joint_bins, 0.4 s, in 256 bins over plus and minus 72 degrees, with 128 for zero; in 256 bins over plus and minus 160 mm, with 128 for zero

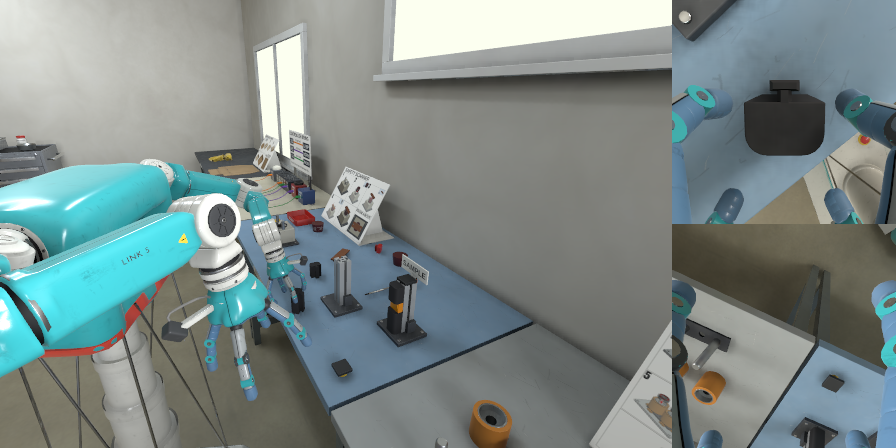R joints 75 83 -58 123 91 -88 -32, 420 -326 1088, 24 -3 -97, 0 100 -3, 126, tips 0 -73 123, 72 0 123, 0 72 123, -72 0 123. L joints 55 51 -70 116 -127 75 13, 426 179 855, 27 -9 -96, 41 -89 20, 84, tips 0 49 123, 49 0 123, 0 -49 123, -49 0 123. Torso joints 480. Base. Camera 506 -726 1450, 7 93 -37, 100 -7 0

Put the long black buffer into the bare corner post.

128 128 128 128 128 128 128 255 128 128 128 128 128 128 128 128 128 128 128 128 128 128 128 128 128 128 128 111 128 115 128 115 128 128 128 141 128 141 128 128 128 128 128 128
